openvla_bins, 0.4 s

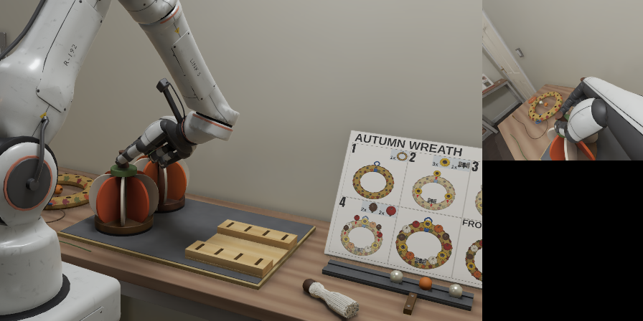R -269 -11 1366, -84 49 22, 9 -27 96, 4, tips 20 50 176, 22 85 178, 9 64 89, -14 62 80, -31 60 73. Base. Camera 1365, 5 -96 -27

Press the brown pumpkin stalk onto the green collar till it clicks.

128 129 128 128 128 128 15 126 119 130 127 137 130 128 128 128 128 128 128 128 128 128 128 128 128
